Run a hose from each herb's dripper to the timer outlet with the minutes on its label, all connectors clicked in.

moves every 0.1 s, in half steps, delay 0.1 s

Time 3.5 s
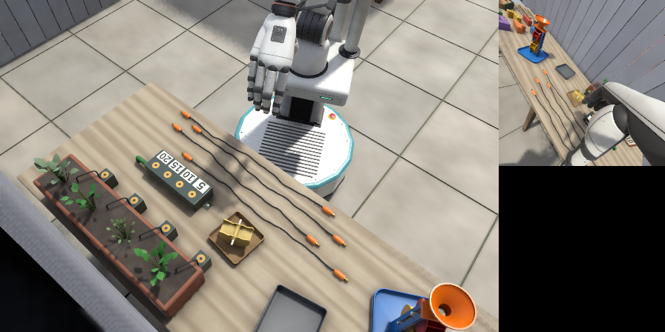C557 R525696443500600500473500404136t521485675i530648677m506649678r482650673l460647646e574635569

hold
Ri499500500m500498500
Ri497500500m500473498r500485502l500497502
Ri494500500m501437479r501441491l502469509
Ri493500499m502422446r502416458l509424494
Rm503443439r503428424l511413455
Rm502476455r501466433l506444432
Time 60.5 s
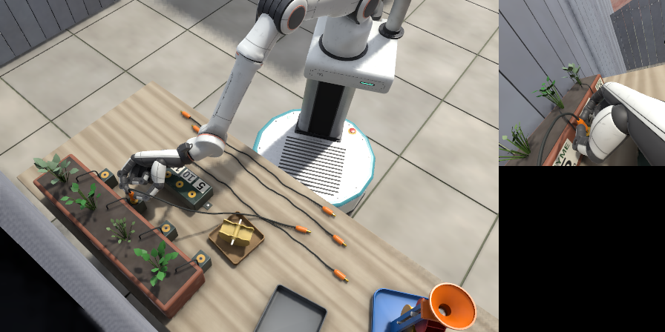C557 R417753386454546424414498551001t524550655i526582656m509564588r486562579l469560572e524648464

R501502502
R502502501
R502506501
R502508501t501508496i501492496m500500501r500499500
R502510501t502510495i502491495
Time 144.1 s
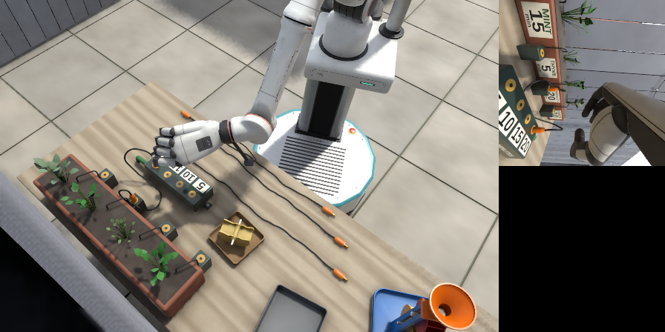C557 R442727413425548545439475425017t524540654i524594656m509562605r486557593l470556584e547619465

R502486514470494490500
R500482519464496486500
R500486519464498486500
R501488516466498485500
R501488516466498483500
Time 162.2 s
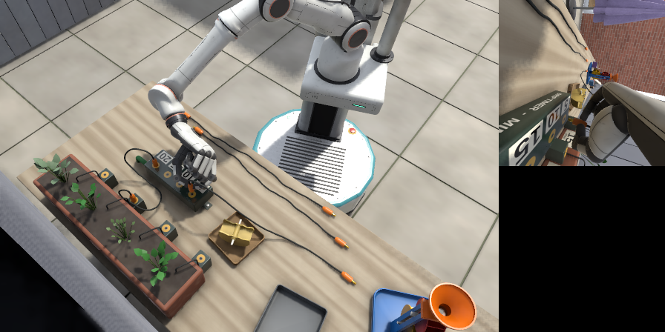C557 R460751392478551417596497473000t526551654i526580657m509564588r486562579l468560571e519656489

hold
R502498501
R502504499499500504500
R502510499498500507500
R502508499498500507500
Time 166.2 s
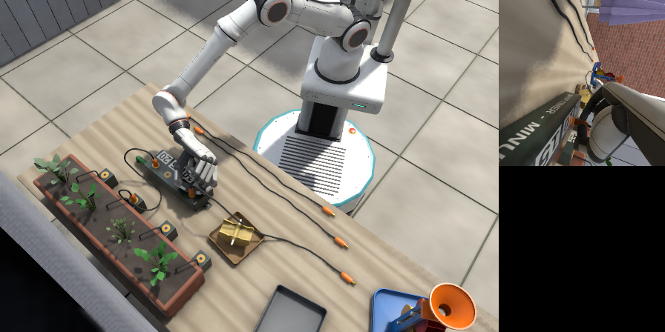C557 R460758392476549416596500473000t522551654i526580657m509564589r486562579l469559572e517659488

R502508501
R501500502
R501494502
R501494502
R501494502
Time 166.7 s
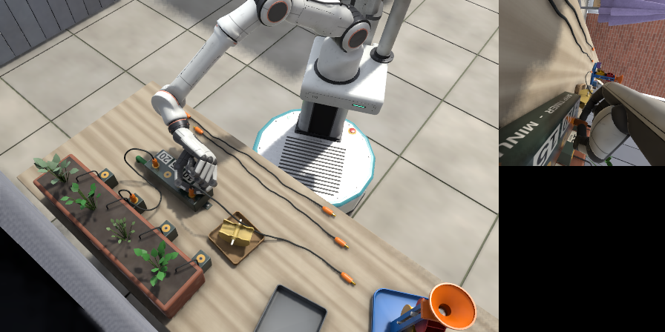C557 R460757392477549416596500473000t523552654i527580657m509564589r486562579l469559572e517658488

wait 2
Rt502514493i502486492
R502494501t499500500i500499500
R502496501502500499500t500499500i500501500
Rt500498500i500502500
Rt500498499i500502499
Rt500498499i500502499
Rt500491501i498509499m500498506r500498505l501498505
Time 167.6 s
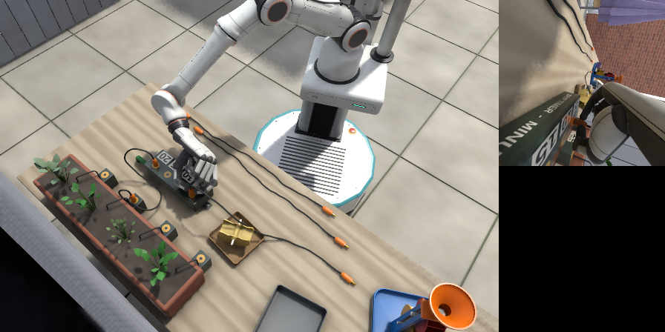C557 R460757392477550417596500473004t523548654i527583657m509564589r486562579l469559572e517658488

R502498501t500491500i498511499m500499508l500498505
R503494503t501493500i498508500m500499508r500497510l501497508
R504490507m499500509r500499506l500499505
R506484513m499499508r500501505l501500504
R508476519r500500503l501500502
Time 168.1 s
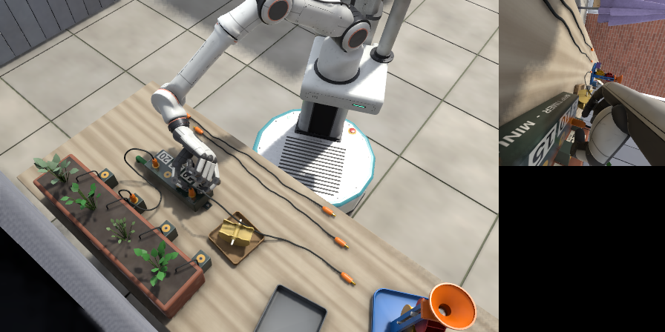C557 R461755393477550417596500473017t524539654i524593657m509562602r486559589l469556581e518656489

R510462524m500500503r500500503l501500502
R511450530l500500502
R512436540r500499502l500500502
R514430546
R516422545l501499501
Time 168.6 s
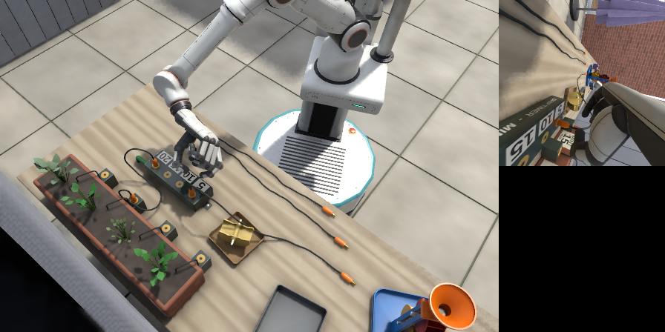C557 R463741402476550417596501473017t524539654i524594657m509562605r486558593l469556584e524645495

R517416543500498500500r500499501l501499501
R535420538501496502500
R554432532502496508500
R568446523503490518500
R570460516506486525500
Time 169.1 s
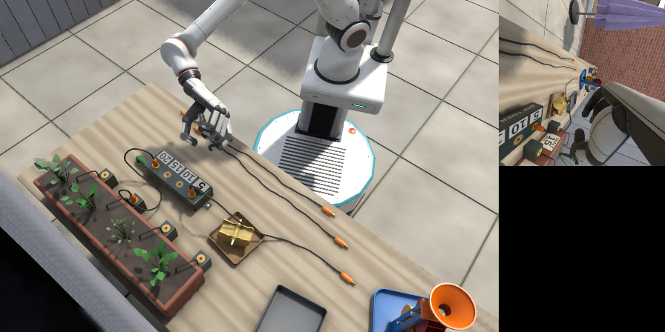C557 R474722412475549416597508476017t524539654i524594657m509562605r486557594l470555585e539630503

R544480507505490517500
R517492501
hold
hold
hold
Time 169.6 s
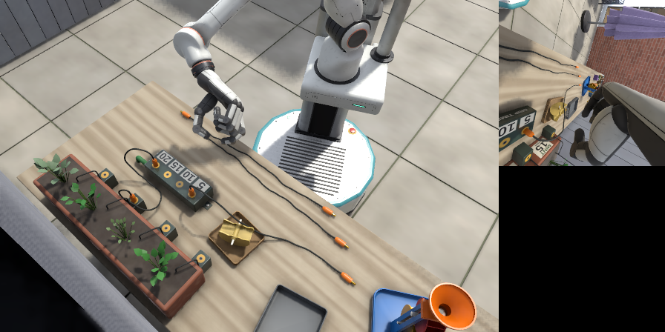C557 R479720412475549416597516480017t524539654i524594657m509562605r486557594l470555585e546626504

hold
R526490503502492514500
R551482501504484528500
R561480494506480532500
R555488487505478530500
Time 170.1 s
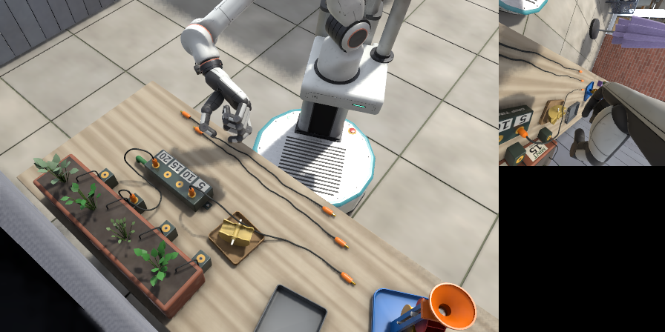C557 R488717412475546415594532490017t524539654i524594657m509562605r486557594l470555585e554622506

R547492483505478530500
R543494483504478528500
R540496479502476527500
R537500478502476527500
R534500475502476529500
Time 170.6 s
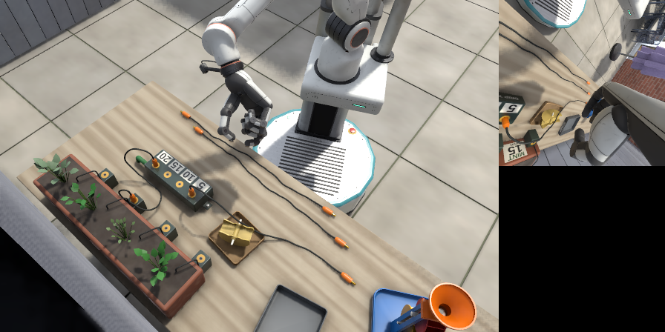C557 R498716407481543412583555509017t524539654i524594657m509562605r486557594l470555585e563619507

R532502475504476526500
R530502474502476527500
R529504472502474527500
R530504474502476527500
R528502475500476527500
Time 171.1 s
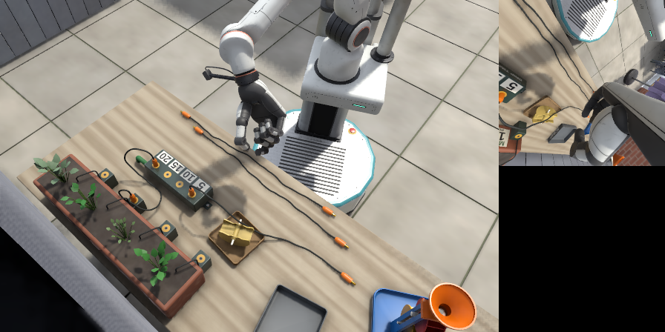C557 R508717399492541409559575528017t524539654i524594657m509562605r486557594l470555585e569617506

R528500477500476527500
R526502475500474527500
R528504475500474527500
R526502475499474525500
R526502475499474525500
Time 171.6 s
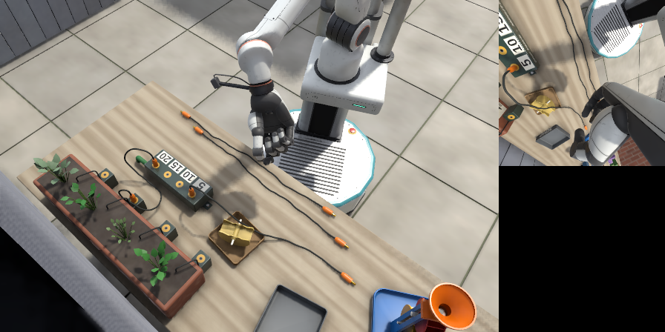C557 R516718392505539408530587539017t524539654i524594657m509562605r486557594l470555585e572617505

R526502475499476525500
R528502475497476526500
R526500477497474526500
R525500478499474525500
R526500475497474526500
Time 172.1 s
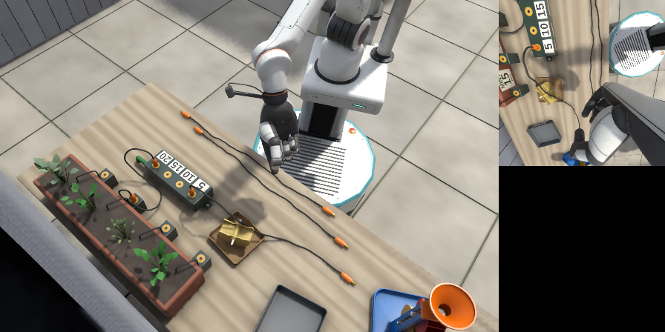C557 R523719386516540410500591541017t524539654i524594657m509562605r486557594l470555585e574617505

R526502475497474526500
R526502475497474526500
R526500475497476524500
R526500475497474524500
R526500475497474526500
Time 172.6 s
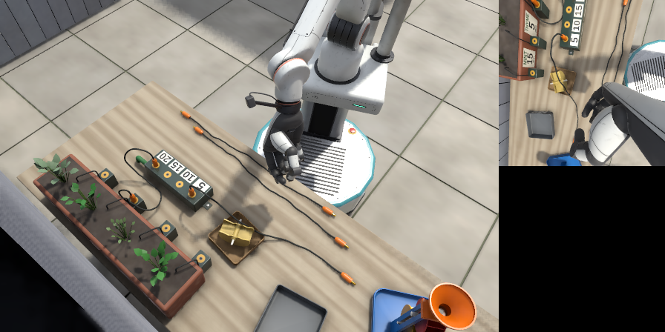C557 R532720378530544415466588533017t524539654i524594657m509562605r486557594l470555585e576617503

R525502473497474526500
R527502473495474525500
R528500475495474525500
R528500475497474524500
R528500475497474524500
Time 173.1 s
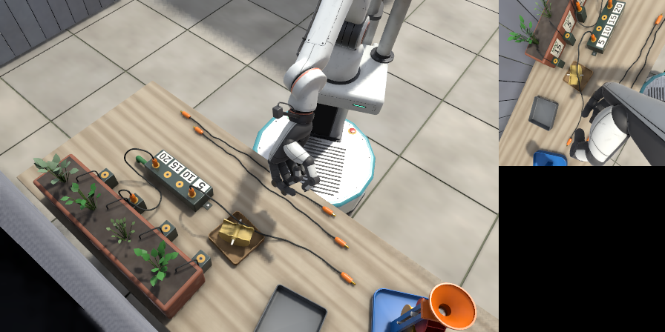C557 R540721371540550423439577518017t524539654i524594657m509562605r486557594l470555585e577617500

R527502473495474525500
R527500473495476525500
R529502472495474525500
R529504472495474525500
R530508474495474525500
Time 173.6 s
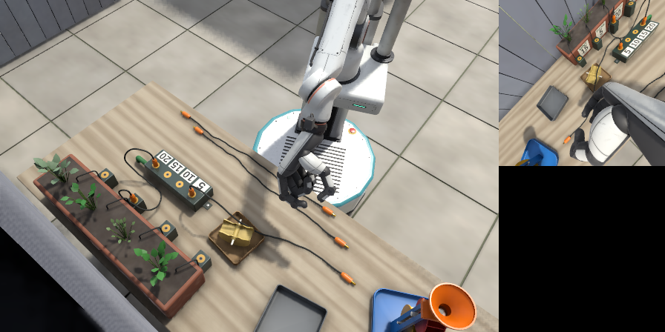C557 R548723363546557432420560497017t524539654i524594657m509562605r486557594l470555585e578618496

R530508474495474525500
R531512472495474525500
R529516472496474522500
R529518472497474524500
R527522473495474525500
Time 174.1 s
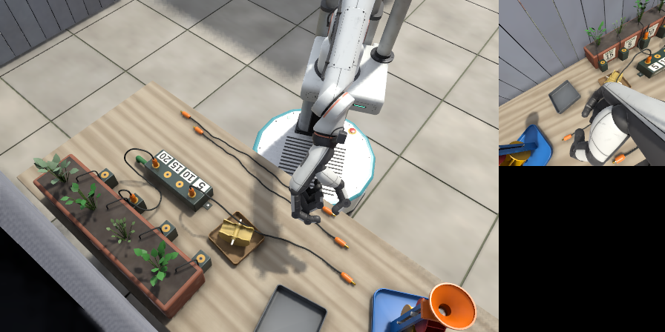C557 R555727356548565441413542476017t524539654i524594657m509562605r486557594l470555585e578620492

R527528473497474524500
R525534473497474524500
R527538473497472524500
R526544475497472524500
R524546476496474522500
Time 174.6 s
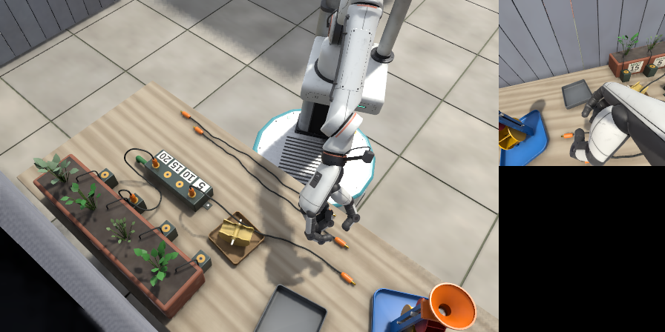C557 R564738348545576453416519449017t524539654i524594657m509562605r486557594l470555585e578625480

R526552475498474521500
R525558473498472521500
R529564470496472522500
R532574467497476518500
R531574465500482513500
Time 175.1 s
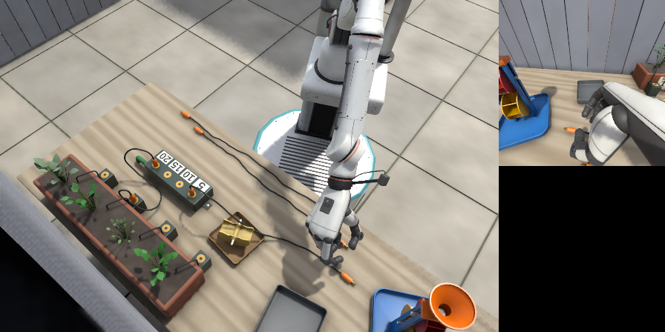C557 R571754341541583462429503430017t524539654i524594657m509562605r486557594l470555585e578632469

R523558474500490506500
R514534485
R505518494
R501510498
R500504500
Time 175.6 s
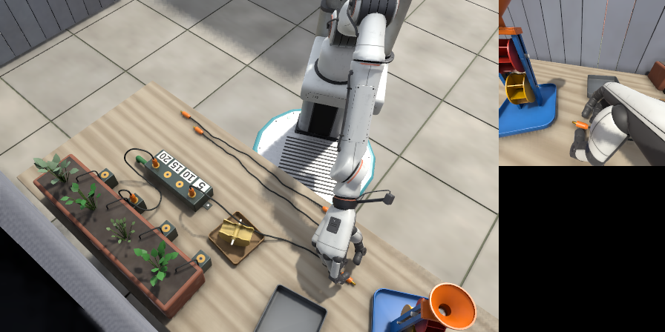C557 R576766335539585465433500425017t524539654i524594657m509562605r486557594l470555585e578641458

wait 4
R499498502
hold
hold
R499498502
R496502501
R494506500
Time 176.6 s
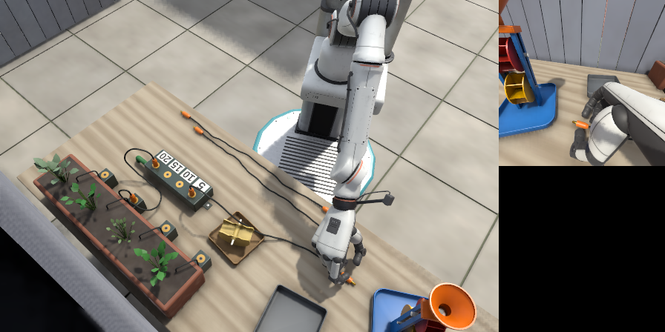C557 R576766335539585465433500426017t524539654i524594657m509562605r486557594l470555585e578641458

R495508497
R495506497500502500500
R493506498
R493508498
R493508498
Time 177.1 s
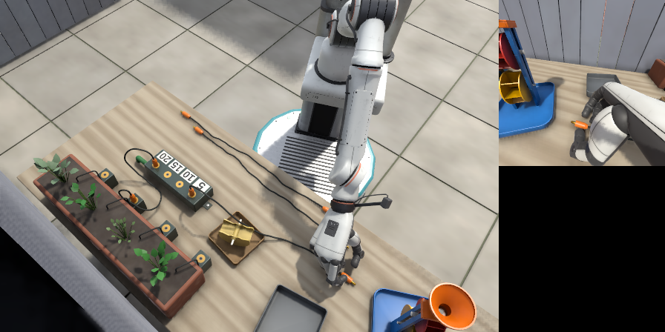C557 R575769334539585465433500426017t524539654i524594657m509562605r486557594l470555585e578642457

R495506497
R495506497
R496508501
R499510502
R501510502
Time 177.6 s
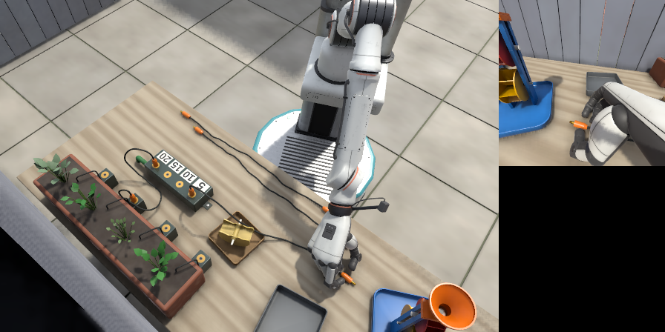C557 R573772334539585465433500426017t524539654i524594657m509562605r486557594l470555585e577645454

R501510502
R499508502
R499508502
R498508501
R498508501
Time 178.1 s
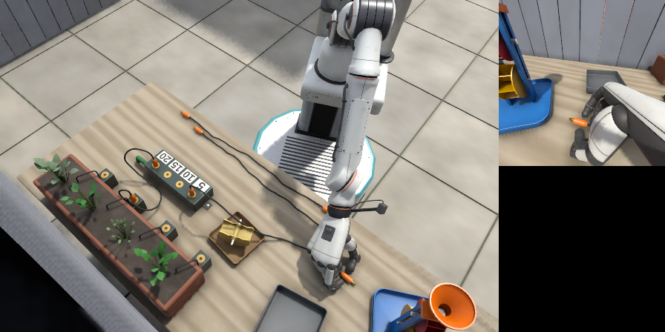C557 R573775334539585465433500426017t524539654i524593656m509562605r486557594l470555585e577647453

R499498502
hold
R501498502
hold
hold
hold
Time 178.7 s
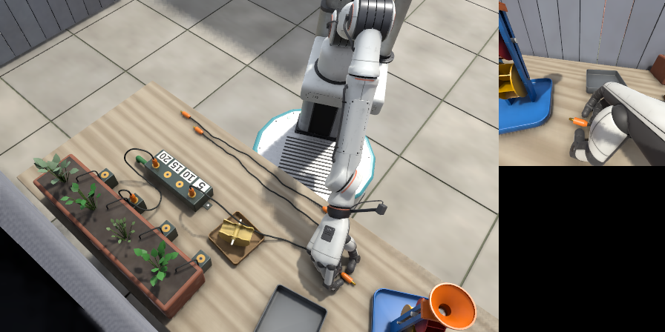C557 R573775333539585465433500426017t524539654i524593656m509562605r486557594l470555585e577646453

hold
R501500502t500505500i500495500
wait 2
R499502502500502500500t500502500i501495500
hold
Rt500502500i501495500
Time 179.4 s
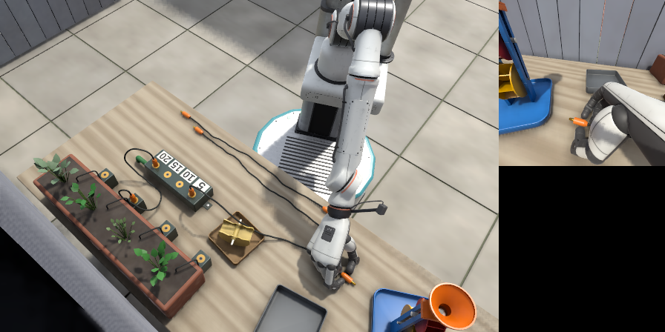C557 R573775333539585464432500427008t525545654i525586656m509562605r486557594l470555585e577647453

Rt499503500i500495500
R501502502i500495500
Rt499504500i500495500
Ri500495500
Rt500499501i500499500
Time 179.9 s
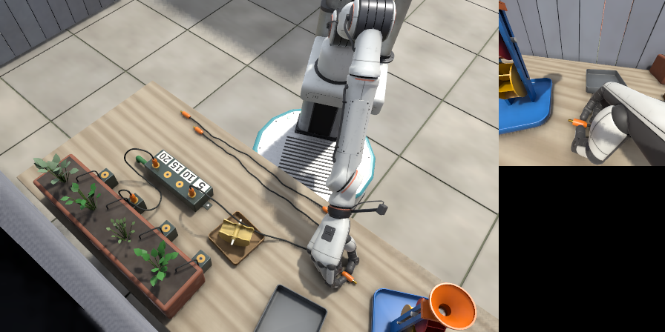C557 R573775334539585464432500427003t525547654i526581657m509562605r486557594l470555585e577647453

Rt500505498i501495497m500500499r500500498l500501498
R499498502t501511495i502490494m500500495r500500496l501500496
R499490502t501515493i503486492r500500496l501501496
R498480501t501512495i502488494m500500495r500500496l501501496
R500474500t501509497i502491496m500500496r500500496l501501496
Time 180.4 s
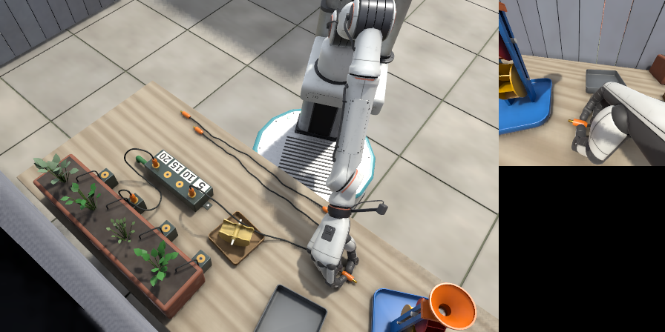C557 R573773334539585464432500427000t525549653i526579656m509562600r486557589l470556580e577646454

R501474502t501506499i501494498m500500496r500500496
R501476502m500500496r500501496l500501497
R499482502t501506498m500500496r500501496l500501497
R499486502m500500496r500501496l500501497
Rt501507497m500500496r499501496l500501497
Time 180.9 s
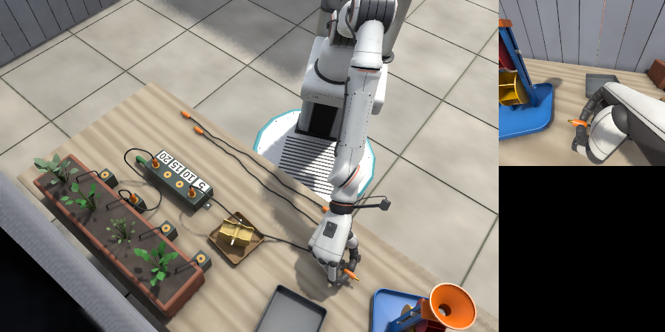C557 R573768334539585464432500427001t525549654i527580657m509562593r486558583l470558575e578643456

hold
Rm500501497r499502498l500501498
R500498500
R499494502t501508497i501492496m500502499r500502499
R499476511498498501500t501511495i501489494r500502499
R498454520495496504500
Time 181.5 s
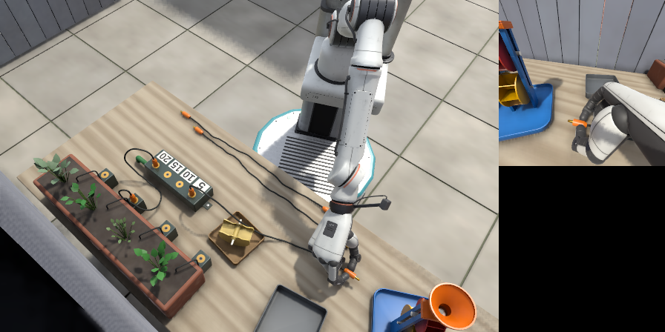C557 R573766334539585464432500426001t525549654i526579657m509564589r486560580l469559572e578641458

R496426528492494509500t501513495i502488494
R494406535490488514500t502514494i503487493
R493394540489484518500t502517493i503484492
R494396542488484522500t503519491i504482490
R488398543489484524500t504522489i504480488
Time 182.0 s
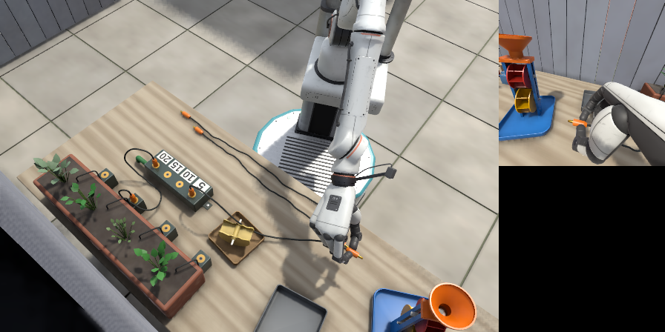C557 R571742343530586459442482421001t524550654i526579657m509564589r486561580l469559572e579627475

R478404544489484524500t504524487i505477486
R463408545487486527500t504527486i505475484
R456416547490488528500
R445424546492488530500i505476484
R437428547493490531500
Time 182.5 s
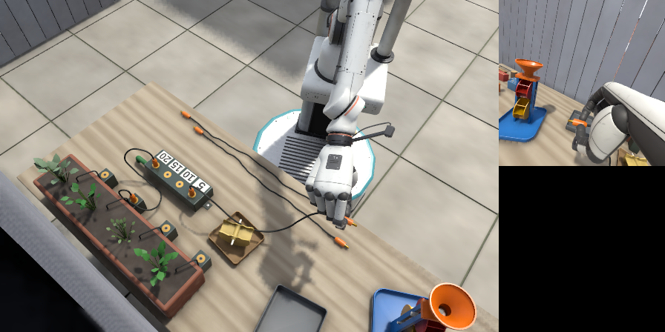C557 R559719355513587452459461418000t525550655i527579657m509564589r486561580l469559572e580618496

R431432548494492533500
R429434549494492535500
R431434546495494537500
R432438544497494537500
R427440543499496538500
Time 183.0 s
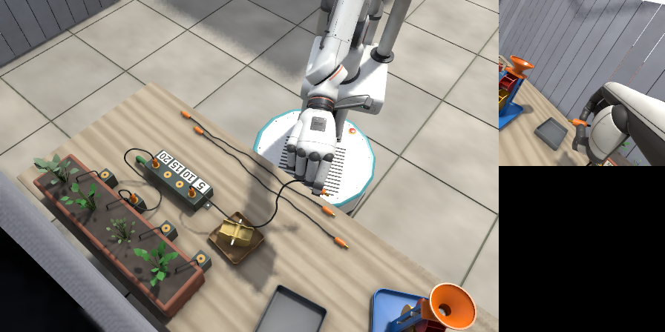C557 R539701366488584447481445418000t525550655i526579656m509564589r486561580l469559572e583615512

R427448541501496537500
R420460533503496537500
R408472528505498536500
R403492517509498535500
R399508510511496534500
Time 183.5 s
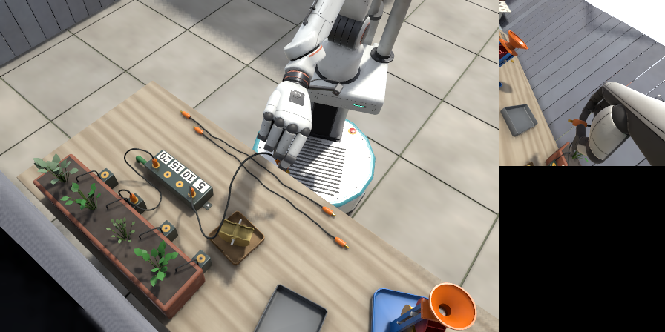C557 R515691374462577448504445416000t525550655i526579656m509564589r486561580l469559572e583615515

R396520503512494534500
R399524499512492534500
R402526501514490531500
R398526502514490531500
R400526501511488530500
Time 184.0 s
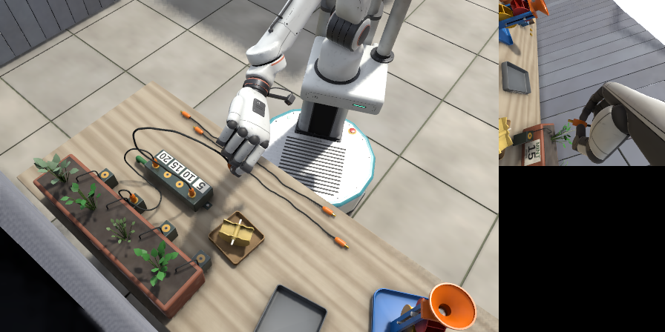C557 R486698374444568453526461412000t525550655i526579656m509564589r486561580l469559572e570618503

R398526502509486531500
R398528502509486529500
R402530501508486527500
R407540497508484527500t505527485i505476485
R415552495510484524500
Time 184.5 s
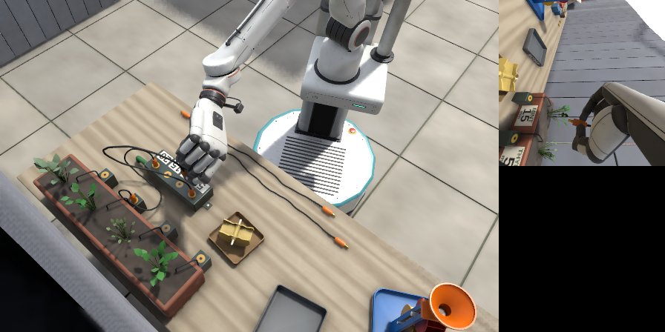C557 R457707373434556450548479415000t525550655i526579656m509564589r486561580l469559572e552627492

R432572490510482520500
R451586484509480516500
R470598478508480512500
R482600476509482508500
R490598476506488505500
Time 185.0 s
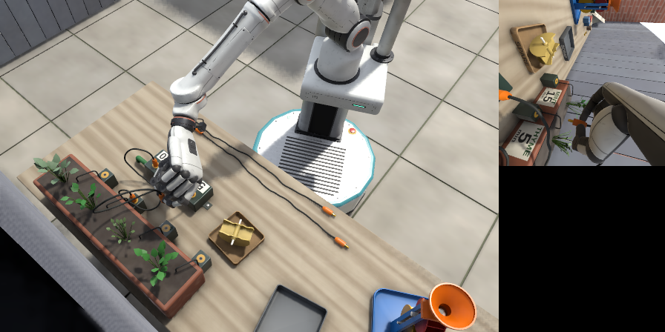C557 R444731368437553443564495424000t525550655i526579656m509564589r486561580l469559572e534643482

R495594476
R499570482499500498500
R501538489
R501516496t503527485i505474483
R501510498t503526486i505476485m500500499l500501500
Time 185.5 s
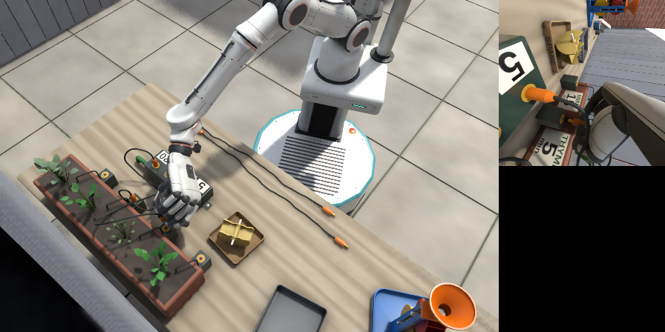C557 R443748363438553442566495425000t525550655i526579656m509564589r486561580l469559572e527654476

R502506499t502522489i504479488m500501498r499501498l500501499
Rt502517492i503483491m500501497r499501497l500501498
Rt501513494i502487493r500501498
Rm500499500l501500500
Rr500500501
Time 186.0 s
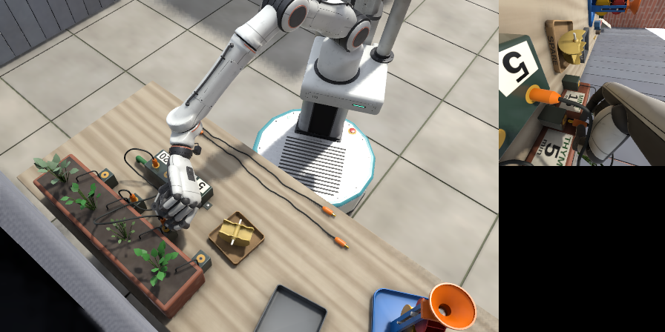C557 R443749363438554442566495425001t524549655i526579657m509565587r486562577l468560570e527654476

hold
R504496501
hold
hold
hold
R502504499495500504500
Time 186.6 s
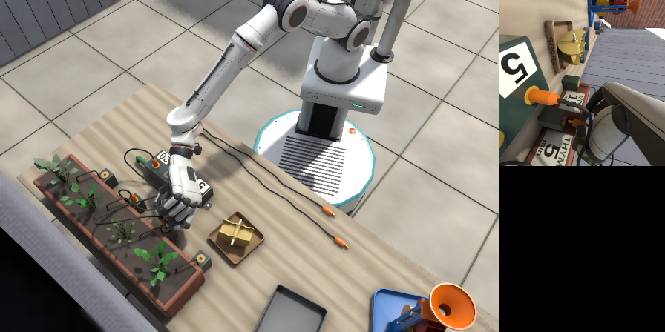C557 R443749363438554442566495425001t524549655i526579657m509564587r486561579l469560571e527654476

R501508498493500504500t502514494m500500501l501499501
R502510499494500502500t502515493i503485492
R502502499496500501500t502514494i502487493
Rt502515493i502485492m500500501
Rt503518491i503483490
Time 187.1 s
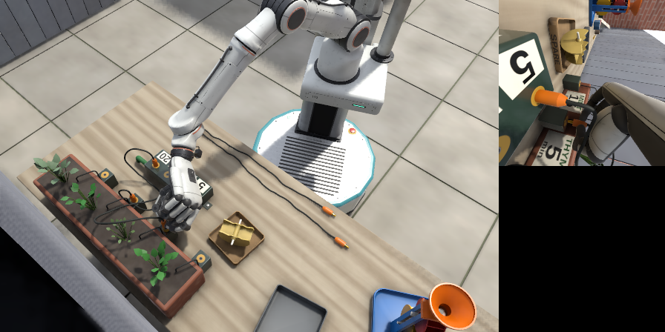C557 R443750362438550440566493425001t524549655i526579657m509564588r486561579l469559572e526656475

Rt503521490i504481489
Rt504523488i505478487
Rt504526486i503476485
Rt504528484i505474483
hold
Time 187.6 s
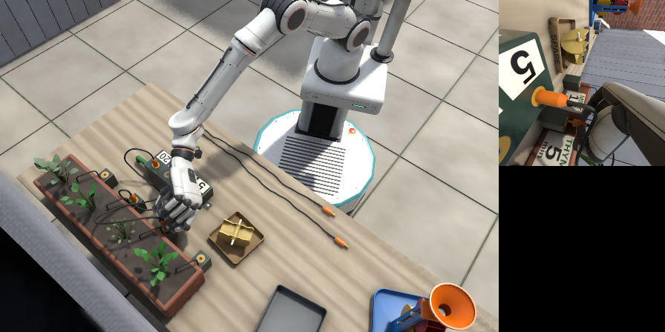C557 R443750362438550440566493425000t524550655i526578657m509564589r486561579l469559572e526656475

R502498501
R502500501
R502502501
R502502501
R502500501
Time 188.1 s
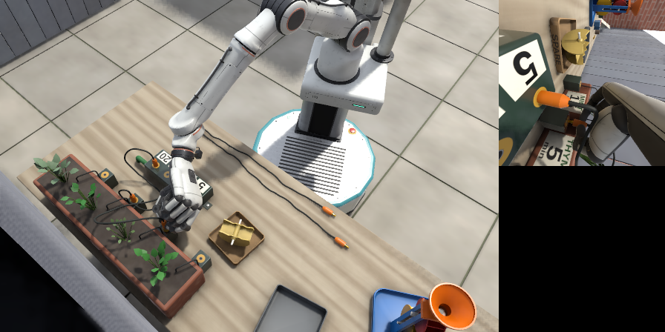C557 R443751362438550440566493425000t524550655i526578657m509564589r486561579l469559572e526656475

R502500501
R502502501
R502502501
R502504501
R502506501
